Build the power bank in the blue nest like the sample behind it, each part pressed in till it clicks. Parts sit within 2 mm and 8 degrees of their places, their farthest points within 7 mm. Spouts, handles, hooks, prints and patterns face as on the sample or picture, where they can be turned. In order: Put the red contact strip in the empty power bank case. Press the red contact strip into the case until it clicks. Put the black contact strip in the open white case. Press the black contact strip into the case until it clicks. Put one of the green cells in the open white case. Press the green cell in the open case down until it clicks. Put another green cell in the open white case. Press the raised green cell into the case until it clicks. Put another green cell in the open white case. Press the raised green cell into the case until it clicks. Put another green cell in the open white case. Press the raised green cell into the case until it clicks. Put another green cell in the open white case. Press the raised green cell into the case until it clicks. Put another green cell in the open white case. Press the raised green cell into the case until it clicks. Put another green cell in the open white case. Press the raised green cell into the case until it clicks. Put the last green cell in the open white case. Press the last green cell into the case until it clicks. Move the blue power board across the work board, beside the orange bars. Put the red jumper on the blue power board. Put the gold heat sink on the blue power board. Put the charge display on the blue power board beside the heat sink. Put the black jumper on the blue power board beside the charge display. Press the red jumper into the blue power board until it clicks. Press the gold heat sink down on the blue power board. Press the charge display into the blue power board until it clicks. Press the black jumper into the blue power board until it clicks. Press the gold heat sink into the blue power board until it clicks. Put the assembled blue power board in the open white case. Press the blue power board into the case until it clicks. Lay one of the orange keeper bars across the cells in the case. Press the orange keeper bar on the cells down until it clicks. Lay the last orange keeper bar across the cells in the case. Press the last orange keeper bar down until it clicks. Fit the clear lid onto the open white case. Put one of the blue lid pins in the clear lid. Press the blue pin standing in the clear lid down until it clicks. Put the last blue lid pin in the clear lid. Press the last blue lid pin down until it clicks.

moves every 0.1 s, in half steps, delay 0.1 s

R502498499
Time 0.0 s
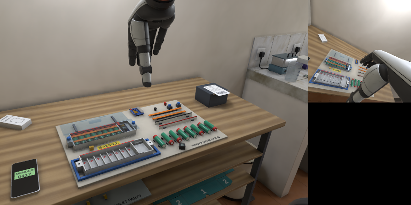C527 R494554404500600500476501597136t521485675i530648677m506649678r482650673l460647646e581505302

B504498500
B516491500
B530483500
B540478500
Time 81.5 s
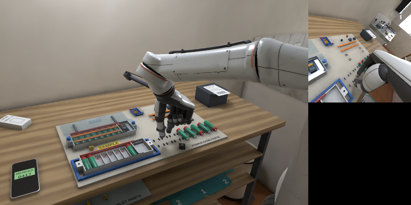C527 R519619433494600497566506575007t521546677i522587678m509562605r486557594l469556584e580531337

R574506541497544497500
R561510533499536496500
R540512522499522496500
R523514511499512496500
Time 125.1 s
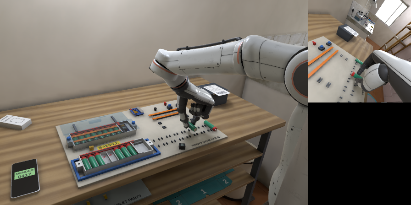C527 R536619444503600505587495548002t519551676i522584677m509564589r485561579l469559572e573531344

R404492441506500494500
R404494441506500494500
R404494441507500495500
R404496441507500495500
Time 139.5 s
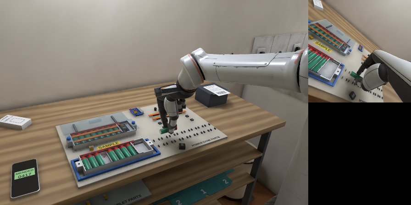C527 R518617433508600500454504589001t522551677i523584678m509563590r485560580l469559572e590533322

R429494457501434504500
R429496456499432504500
R431496455499432503500
R431496457499434504500
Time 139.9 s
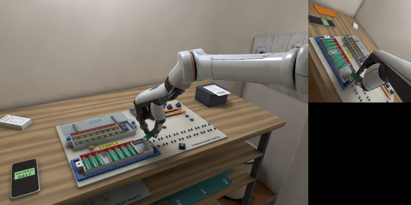C527 R500615422507600507413503549001t522551677i523584678m509563590r485560580l469559572e588532325

R431498455499432504500t502509497m500501499r500501499
R431498457499432504500
R431500457499432504500
R431502457499434504500
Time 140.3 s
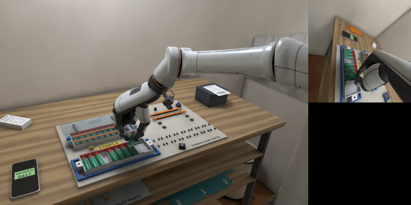C527 R484615413502599511400502499002t522551676i523584678m509564589r486561579l469559572e582531334

R434504460499436504500
R442506463498442505500
R453508470497452503500
R470512481497470503500
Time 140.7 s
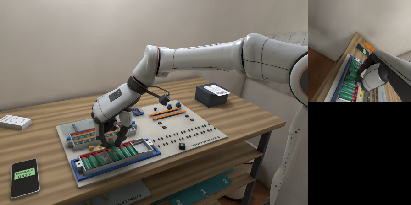C527 R472616405496599511408501460002t522551676i523584678m509564589r486561579l469559572e575531342

R486512490499484503500
R496506495
R499502498
hold
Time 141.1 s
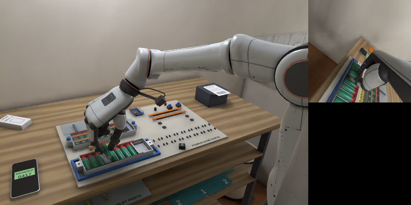C527 R469618403494599511413500450002t522551676i523584678m509564589r486561579l469559572e570532346

R503498501498500501500
hold
hold
hold
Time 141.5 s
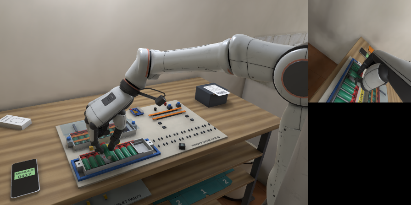C527 R469619404494599510413500450002t522551676i523584678m509564589r486561579l469559572e570532347

hold
R504498499
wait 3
R502504499
R502510499
R502512499
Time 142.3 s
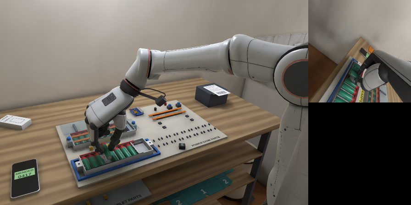C527 R469620403494599510413500451002t522551676i523584678m509564589r486561579l469559572e570532347

R504510499
R505508496
R504504494503500501500
R504502494505500502500
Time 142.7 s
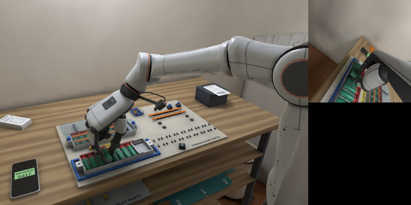C527 R469622403494599510413500451002t522551676i523584678m509564589r486561579l469559572e570532347

R505502496505500502500
R503500497503500503500
R503500497t501507498i500493498
Rt500502499i500498499
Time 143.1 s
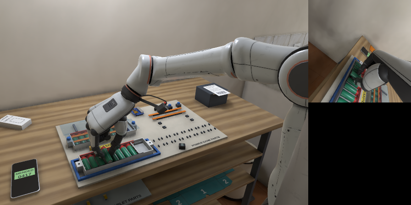C527 R469622403492599513413500451002t522551676i523584678m509564589r486561579l469559572e572531345

Rt501500500i500501500
Rt501499500i501502500
Rt501498500i500502500
Ri500503500
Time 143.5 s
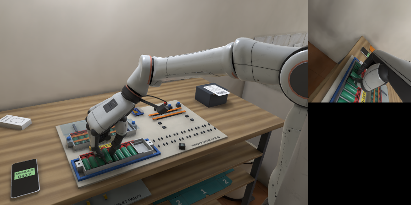C527 R469622403492599513413499451004t522550676i523585678m509564589r486561579l469559572e572531345

Rt500497500i499504500
Rt500497500
Rt500497500i499504501
Rt501499500
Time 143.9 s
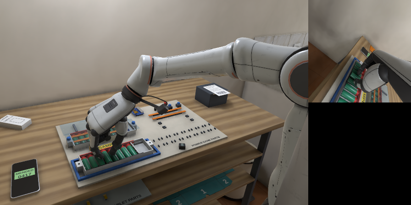C527 R469622402492599513413500450008t522547676i522588678m509564589r486561579l469559572e572531345

hold
Rt500501500
Rr501500500l499500500
R501500502499506498500
R499494503492530496500
R498486505485554495500i500501500r499500500l501500500
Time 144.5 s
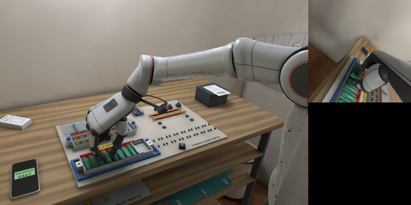C527 R469622403494599512411500455009t522547676i522589678m509564589r487561579l468559572e572531344

R496484506483566493500t500499500i500499500m500498504r499499502l501500502
R498488505485566495500i500498499m500499506r499499505l502496505
R499494504487564498500m500499511r500495507l502495506
R501496504487562500500m500499509r500498509l501499505
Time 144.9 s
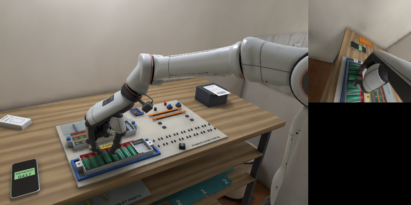C527 R469620403502600500400502501009t522546676i522589678m509563594r486559583l469557576e576531340

R501496504492560501500t499500500m499501505r500500506l501500504
R501498504494554502500m499500503r500501505
R503498501495550504500m500500503r500500503l500500502
R504498501497550503500m500500503r500500503l500500503
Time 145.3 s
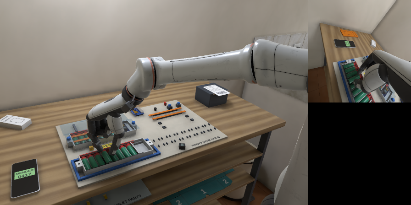C527 R469620404500600493408503539008t521546676i522588678m509562601r486558591l470556581e579531338

R504498499498550501500m500500503r500500502
R502498499498548501500l501500502
R502498499501544502500
R504500499500544500500
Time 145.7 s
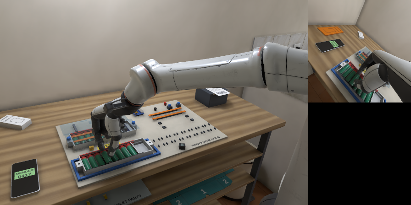C527 R469620404495599490428504570008t521546676i522588678m509562605r486558594l469556584e583531335

R504502499500540500500
R503504501502526499500
R502508499
R502512499
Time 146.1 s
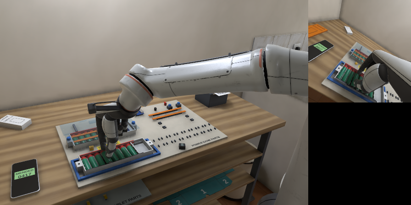C527 R469621404492599492451503587008t521546676i522588678m509562605r486558594l470556584e583531336

R502516499
R502522499t500502500i499499500
R501528497t501510498i501492498m500500497r500500497l500500498
R501528497t502518495i502485495m500499495r500500496l501500496
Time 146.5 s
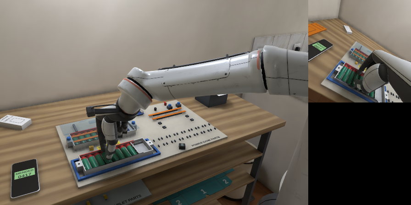C527 R469623404492599493451502587007t521546676i522587677m509562605r486558594l470556584e583531336

R503532497t502519494i503483495r500500496l501501496
R503532501t501496501i499508503m500500503r500500502l500500503
R501530504500500500500t501493502m500500503l500500503
Rt501492503i498512504m500501503
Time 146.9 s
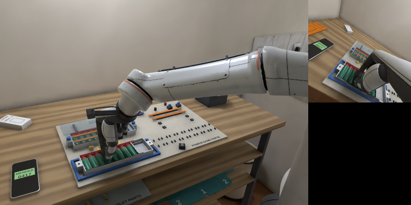C527 R469624403492599492451503587000t521551675i524575674m509561602r486557591l470556581e582531336

Rt502492503i498510503m500501501l500500501
R503526501t502492503i498511503
R504508501t502491503i497512503
R506490504i497513503
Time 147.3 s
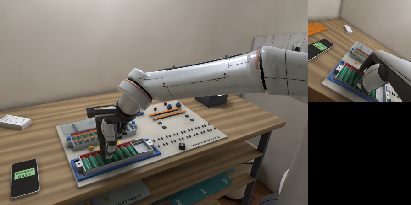C527 R469623404492599492451503587002t520548676i523581676m509562605r486557593l469556584e582531336

R508478523502500499500t502492501i498513502
R513470547501500497500t500501499i499505500
R520468572502500493500t499505498i500497499
R523470594502500493500i501495499
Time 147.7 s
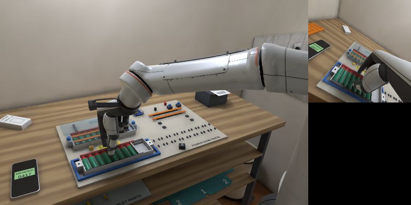C527 R470619409494599492451504587017t523540678i521594679m509562605r486557593l469556584e582531336

R525472606501500491500i500495500
R528474607501500491500i500497500
R526478595504500492500
R520482578504500494500
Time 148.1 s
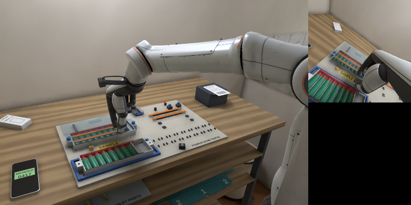C527 R476613431500600492451507587009t521545676i522588679m509562605r486557593l469556584e573531343

R514488550503500497500
R509492531
R505494513502500499500
R503496501
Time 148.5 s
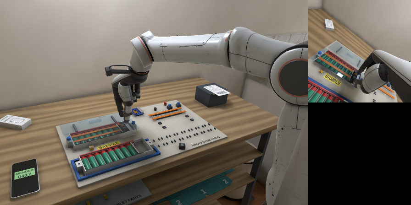C527 R479611444503600493451508587009t521545676i522588678m509562605r486557593l469556584e569532348

hold
hold
Ri500501500
Rt499493502i499511502
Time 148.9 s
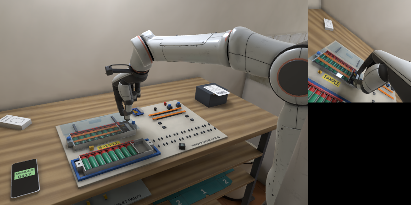C527 R479610444503600493451508587009t521545676i522588678m509562605r486557593l469556584e569532348

Rt499474504i499528503
Rt500460503i498548500
Rt501451497i500545496
Rt501465495i501529495
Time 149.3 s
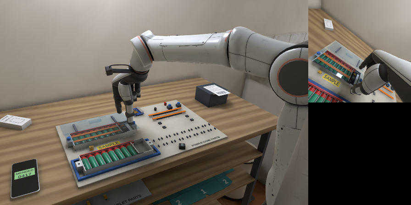C527 R479610444503600493451508587064t521511681i520630681m509562605r486557593l469556584e569532348

hold
hold
hold
hold
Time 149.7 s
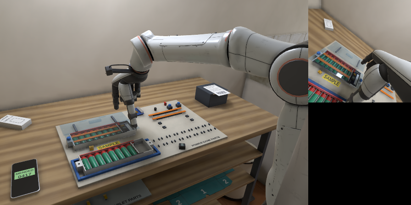C527 R479610444503600493451508587099t522485675i521648676m509562605r486557593l469556584e569532348

hold
R503500501500504500500t500510502i500489502
R504500505500508500500t500516502i500483502
R505500509500512500500t500516501i500484501
R507500514502516499500t499511500i500488500
R509502518502520499500t499510500i500488500
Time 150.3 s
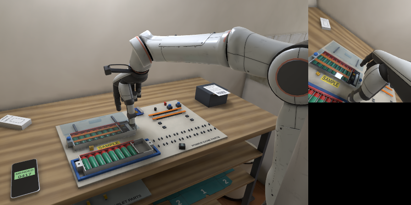C527 R479611446503600493457508590073t522502677i521630678m509562605r486557593l469556584e568532349

R509502520502524499500t500512500i500488500
R509502520503526501500t500510500i500488498
R509502520503526501500t500509500i500488490
R510504522502528499500t500508497i501488482
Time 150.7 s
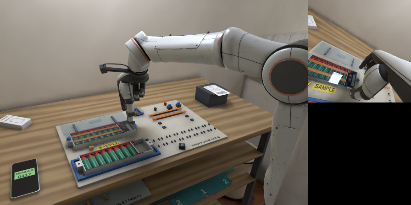C527 R481612450502600494472507596054t521514677i521616677m509562605r486557593l469556584e566532350

R510502522502526499500t500509491i502489482
R510502522500526500500t501510483i502490490
R510504522500526500500t501506487i502490497
R510504522502526499500t500504490i501490499
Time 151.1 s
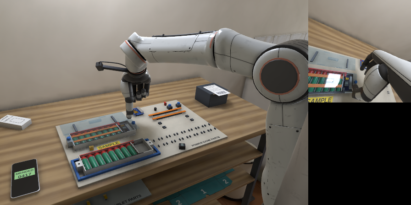C527 R482612455500600494493506600033t522526667i523599657m509562605r486557593l469556584e563533354

R509504520501526497500t501508493i501489500
R509502520501526497500t502511495i501495500
R509504520502526499500t502510497i501496500
R510504522502526499500t501507499i500498500
